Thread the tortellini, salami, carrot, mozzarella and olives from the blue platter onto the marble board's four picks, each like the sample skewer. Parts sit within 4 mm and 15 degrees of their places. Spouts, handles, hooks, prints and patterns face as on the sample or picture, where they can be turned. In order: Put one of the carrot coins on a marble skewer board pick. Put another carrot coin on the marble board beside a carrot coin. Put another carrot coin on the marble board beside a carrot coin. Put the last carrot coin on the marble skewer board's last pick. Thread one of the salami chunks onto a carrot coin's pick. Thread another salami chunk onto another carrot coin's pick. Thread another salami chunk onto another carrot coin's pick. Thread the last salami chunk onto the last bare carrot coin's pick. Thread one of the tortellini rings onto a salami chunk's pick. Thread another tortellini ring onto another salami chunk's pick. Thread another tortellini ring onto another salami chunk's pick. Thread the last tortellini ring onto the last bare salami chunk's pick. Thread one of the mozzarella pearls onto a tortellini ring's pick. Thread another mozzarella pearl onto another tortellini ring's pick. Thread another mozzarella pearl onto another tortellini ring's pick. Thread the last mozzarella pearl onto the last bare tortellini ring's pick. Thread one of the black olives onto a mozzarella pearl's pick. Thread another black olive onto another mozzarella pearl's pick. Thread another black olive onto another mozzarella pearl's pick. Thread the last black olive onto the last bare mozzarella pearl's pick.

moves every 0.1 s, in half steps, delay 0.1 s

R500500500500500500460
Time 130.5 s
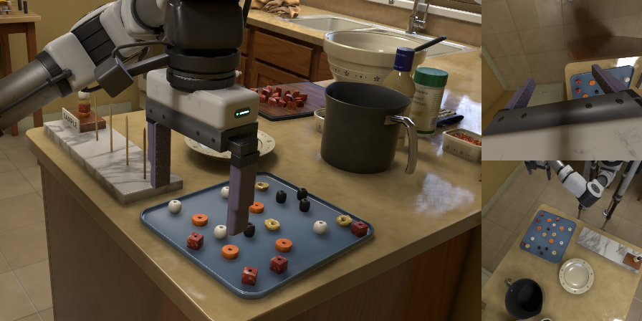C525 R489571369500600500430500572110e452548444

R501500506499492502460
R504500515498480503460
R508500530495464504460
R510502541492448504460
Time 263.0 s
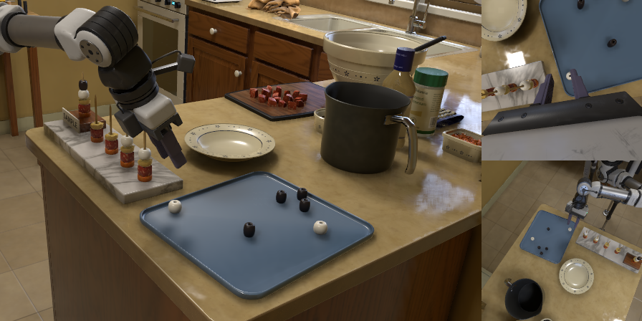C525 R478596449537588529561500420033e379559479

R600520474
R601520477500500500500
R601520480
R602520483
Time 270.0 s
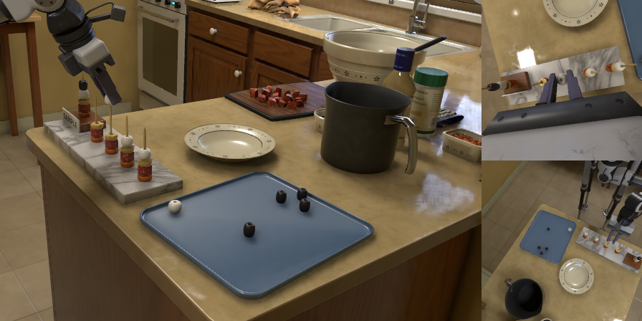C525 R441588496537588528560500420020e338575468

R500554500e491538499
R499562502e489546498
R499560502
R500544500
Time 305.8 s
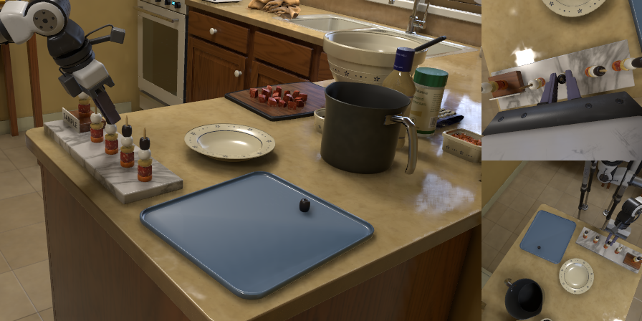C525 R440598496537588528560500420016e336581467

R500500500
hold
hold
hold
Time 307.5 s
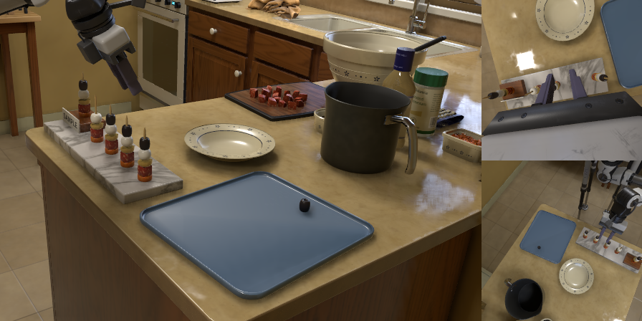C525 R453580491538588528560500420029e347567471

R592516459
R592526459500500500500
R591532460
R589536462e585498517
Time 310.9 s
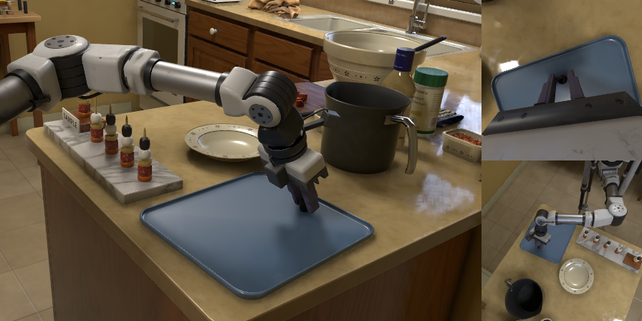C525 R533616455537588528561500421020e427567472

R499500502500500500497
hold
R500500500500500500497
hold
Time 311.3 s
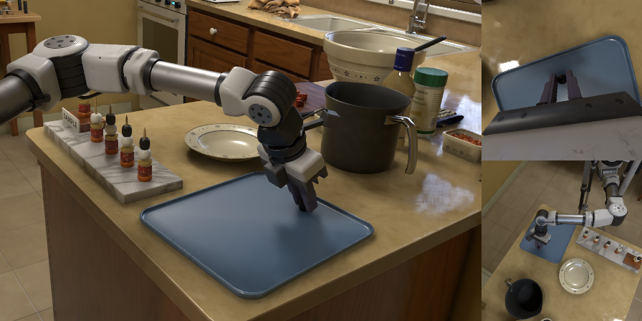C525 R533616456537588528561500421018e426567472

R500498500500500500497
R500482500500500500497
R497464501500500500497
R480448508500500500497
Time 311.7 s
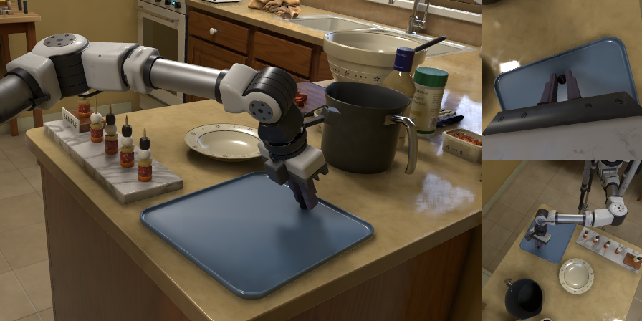C525 R533613456537588528561500421017e426566472

R460442519500500500497
R440444531500500500497
R425452538500500500497
R416462541500500500497e413492525
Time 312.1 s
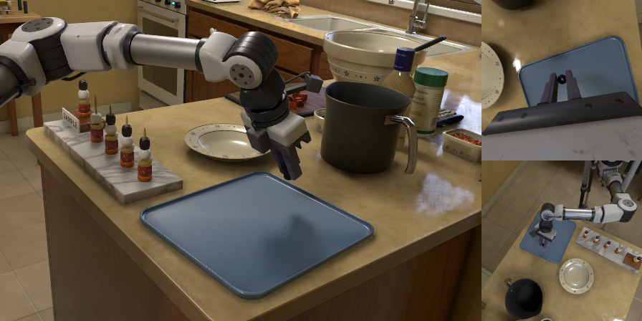C525 R525603459537588529561500421017e418560474

R412468544500500500497
R411472545499500502497
R411472545499500502497
R412474544500500500497
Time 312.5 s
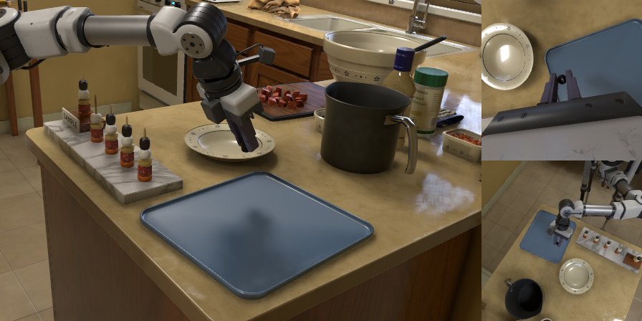C525 R503594470537588528561500420017e399559478

R412478544500500500497
R409478544500500500497
R409478544499500502497
R411480545499500502497
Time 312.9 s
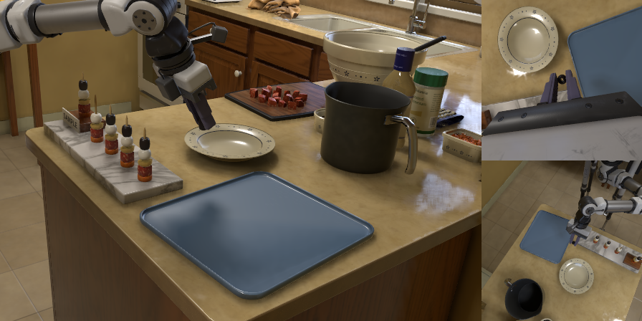C525 R484589479538588528560500420017e378560479

R411482545500500500497e417522486
R408484546e418524482
R408484546502500501497e421520477
R409484547e425522475
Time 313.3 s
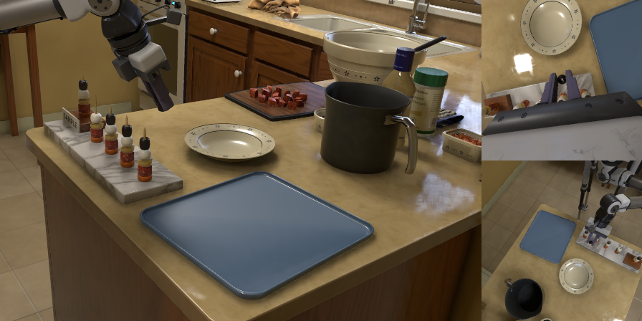C525 R464585489538588528560500420017e359564476

R411486545
R409490544
R408494546
R412500544
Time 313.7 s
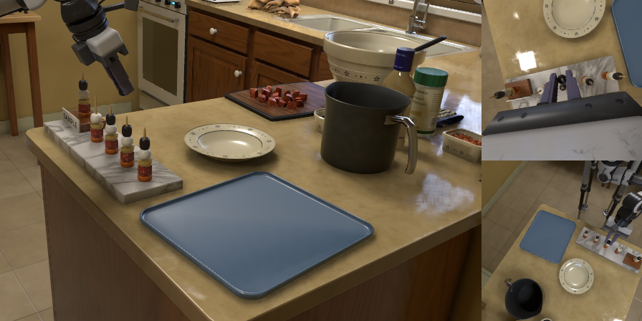C525 R444583499538588529560500420017e343569470

R418504541
R438508530
R460510519
R482506509
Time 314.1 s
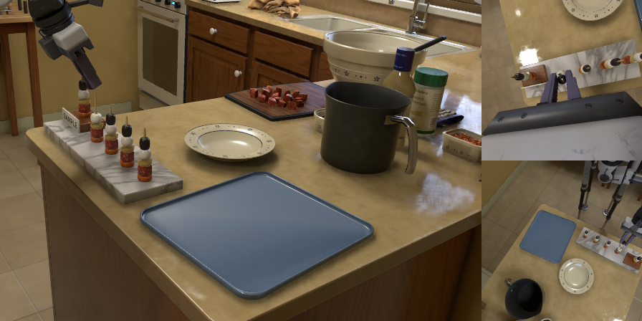C525 R429584506538588529560500420017e332575463

R495502504
hold
hold
R507502505
R512504511
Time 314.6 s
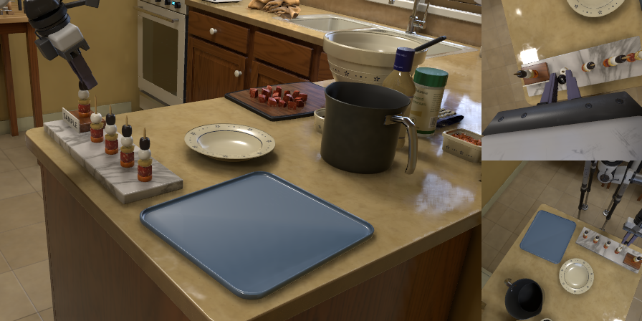C525 R427584507537588529560500420017e331576462

R514506512
R513508509
R508510506
R505512503
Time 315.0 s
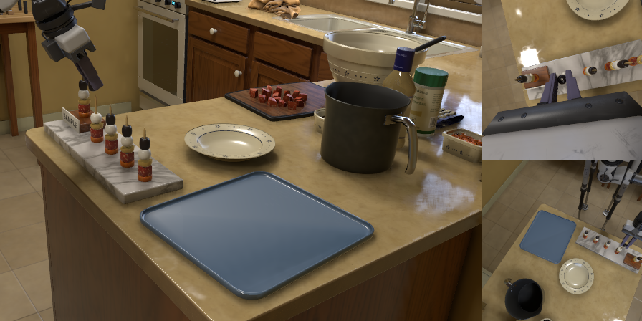C525 R430585509537588529560500420017e333576464

R502514501
R500520500
R500528500
R500536500498500499497
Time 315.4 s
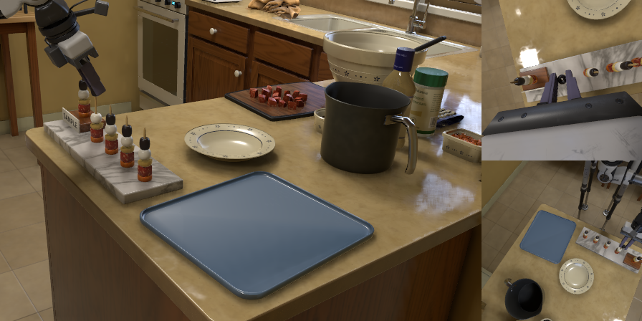C525 R430588510537588529560500420017e332577464

R500544500
R502544501
R501532503502500501497
R499520502500500500512
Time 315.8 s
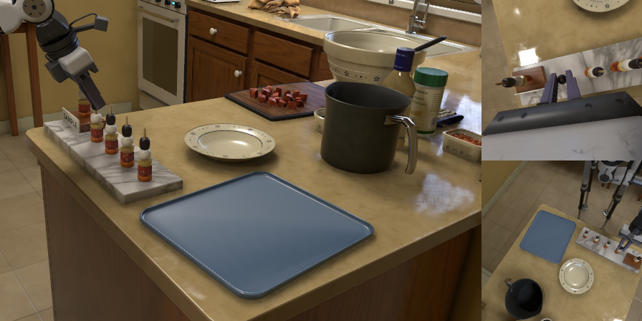C525 R430596510538588528560500420017e331582464

R500508500
R500502500499500502500
hold
R500496500
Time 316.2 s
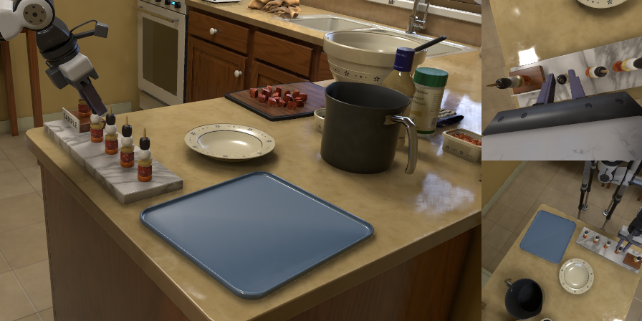C525 R430598510538588528560500420029e331583463

hold
hold
hold
hold
R498486499
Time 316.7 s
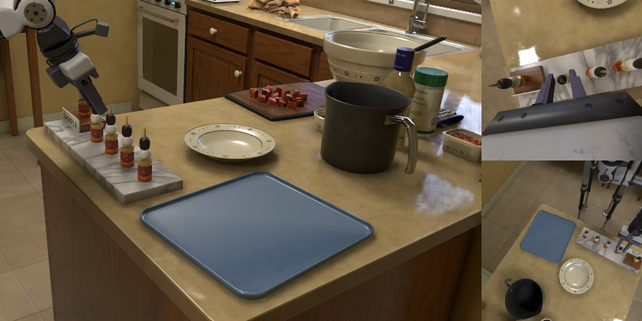C525 R430598510537588528560500420029e331583463

R497468498
R487448491
R477434484500500500531
R470424480
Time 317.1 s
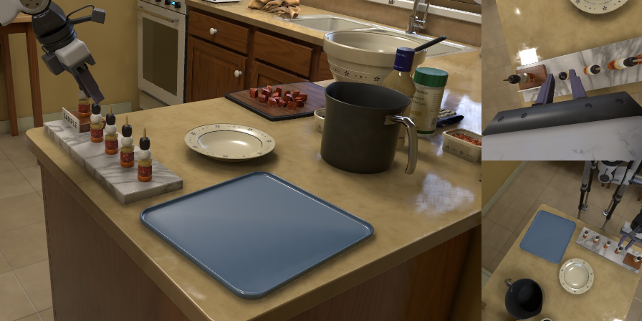C525 R428589508537588528560500420029e331579463

R472418478e495462489
R473420479e497464491
R475430480e497468491
R477452484
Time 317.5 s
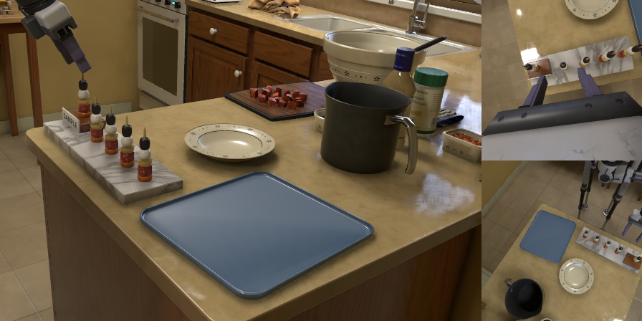C525 R422572504538588528560500420060e329571461

R482474488
R492490494
R498496499
hold
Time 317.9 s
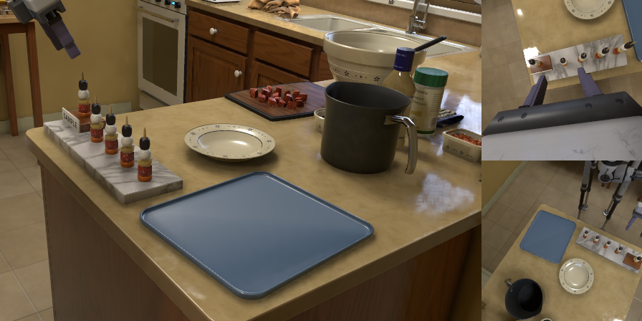C525 R419567501538588528560500420060e328568459

hold
hold
hold
hold
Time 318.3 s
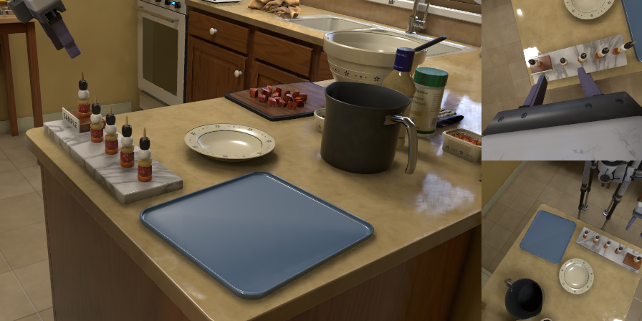C525 R419567501538588528560500420060e328568459

hold
hold
hold
hold
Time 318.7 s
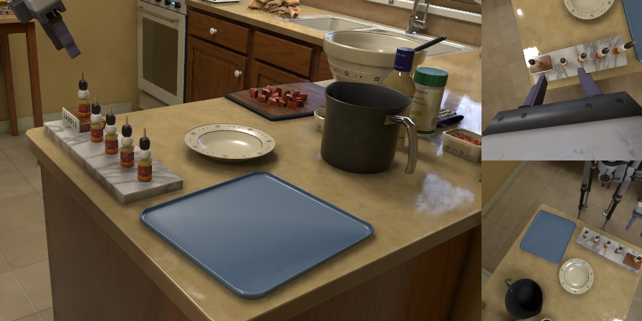C525 R419567501538588528560500420060e328568459

done
